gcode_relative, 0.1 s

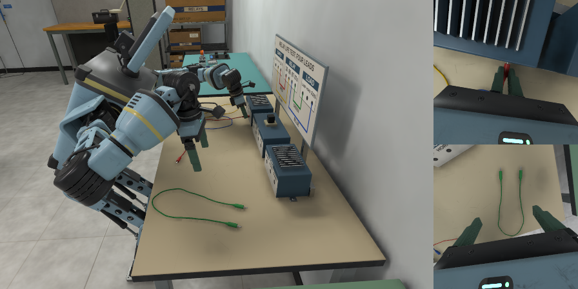R 409 -421 1054, 17 -3 -99, -18 -98 0, 110. L 624 151 900, 35 1 -94, 0 -100 -1, 11. Base. Camera 436 -1038 1467, 3 85 -53, 100 -5 -3

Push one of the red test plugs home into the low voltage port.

T2 G91 G1 X1.9 Y-0.1 Z0.1 A0.0 B0.0 C0.0 S0.1
